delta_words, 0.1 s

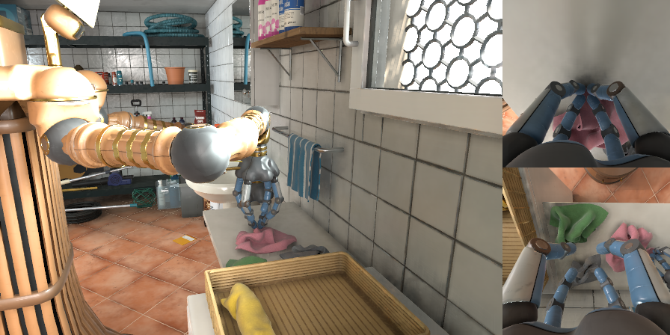R 15 412 1047, 0 100 0, 50 0 87, 59, tips 0 -40 179, 40 0 179, 0 39 179, -40 0 179. L 18 590 1364, 0 100 0, 66 0 75, 12, tips 0 16 179, 16 0 178, 0 -16 179, -16 0 179. Base. Camera 611, 0 25 97, 100 1 0

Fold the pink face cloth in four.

R right 0 open 1t500500500i500500500m500500500r500500500 L left 3 down 1 away 9 ccw 1t500500500i500500501m500500501r500500500 B500500500
